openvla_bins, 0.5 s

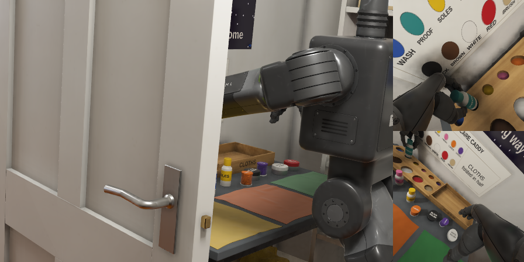R 291 -26 1977, -8 98 20, -80 -18 57, 96, tips 15 -12 123, 21 106 124, 4 106 125, -13 107 122, -28 104 102. L -234 57 1826, -5 98 17, 61 17 -77, 27, tips 16 -23 124, 25 -67 126, 6 -62 125, -10 -43 56, -22 -42 51. Base. Camera 537, 8 -98 -20

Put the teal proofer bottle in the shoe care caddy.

128 128 128 128 128 128 255 128 128 128 128 128 128 128 128 128 128 128 128 128 128 128 127 134 127 132 129 127 31 128 128 128 128 128 128 128 128 128 128 128 128 128 128 128 128 128 128
